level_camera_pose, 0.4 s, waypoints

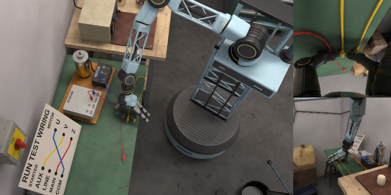R -4 1680 686, 5 86 -52, 97 -15 -17, 23, tips 0 -24 157, 30 123 159, 0 22 160, -30 125 157. Base. Camera 1690, 6 90 44, 100 -6 0
R499920421505586448597485483023t500500500i500500500m500500500r500500500 B500500500

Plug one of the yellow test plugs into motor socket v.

R499920421505586448597485483014t500504500i500502498m500495500r500501500
